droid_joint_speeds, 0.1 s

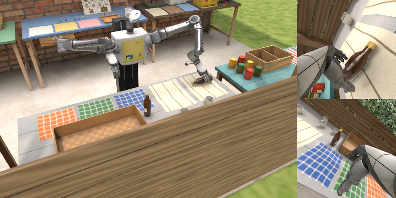R joints 84 97 -53 130 -91 79 -123, 452 -279 243, 0 0 -100, 100 0 0, 104, tips 9 -10 133, 25 112 135, 7 113 135, -11 113 131. L joints 107 91 -122 111 -126 50 -129, 568 488 50, 0 41 -91, -100 0 -1, 89, tips 10 2 134, 25 -103 136, 7 -104 135, -11 -104 131. Torso joints 563. Base. Camera 1933 -683 1188, -71 33 -62, 42 91 0

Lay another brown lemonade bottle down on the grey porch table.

[0.00, -0.01, 0.00, -0.01, 0.00, 0.00, 0.00, 0.00, 0.000, 0.000, 0.000, 0.000, 0.000, 0.000, 0.000, 0.000, 0.000, 0.000, 0.000, 0.000, 0.33, 0.09, 0.19, 0.00, 0.60, 0.34, -0.39, 0.14, 0.000, 0.000, 0.000, 0.000, 0.000, 0.000, 0.000, 0.000, 0.000, 0.000, 0.000, 0.000, 0.000, 0.000, 0.000, 0.00]
